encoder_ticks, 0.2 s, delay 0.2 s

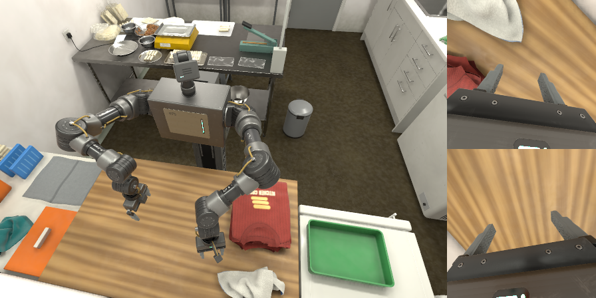R joints 112 15 -110 102 -72 18 86, 509 -118 168, 0 0 -100, -100 -1 0, 110. L joints 111 22 -127 89 -59 9 -1, 625 238 120, 20 5 -98, 39 -92 3, 70. Torso joints 774. Base. Camera 835 368 1143, -58 -16 -79, -23 97 -3
3325,2220,792,3211,1232,2255,3022,110,3312,2296,600,3059,1376,2146,2041,70,774,0,0,2048

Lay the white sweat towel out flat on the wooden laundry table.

3326,2221,792,3211,1232,2255,3022,110,3287,2329,599,3010,1404,2126,1804,67,773,0,0,2048
